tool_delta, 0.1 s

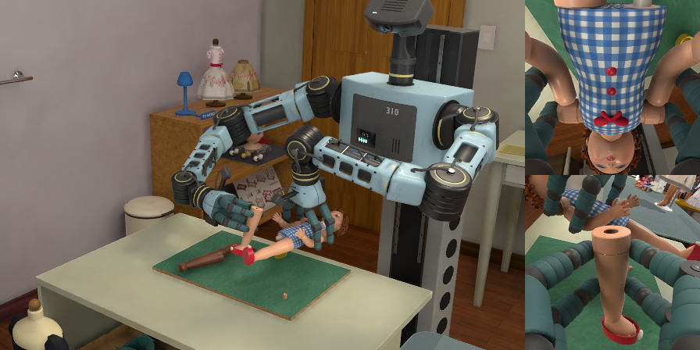R -14 608 1439, 77 13 -62, -57 -30 -77, 21, tips 18 -20 130, 19 18 130, -19 16 130, -19 -17 130. L 118 611 1394, 9 98 16, -57 -8 82, 95, tips 19 55 131, 19 -57 131, -19 -54 131, -19 53 131. Base. Camera 733, 1 32 95, 100 -2 0

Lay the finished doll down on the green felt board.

R494516512503490477485t500526487i500459473m500461474r500540473 L500500499500500500485t500465499i500555493m499554492r500447491 B500500500
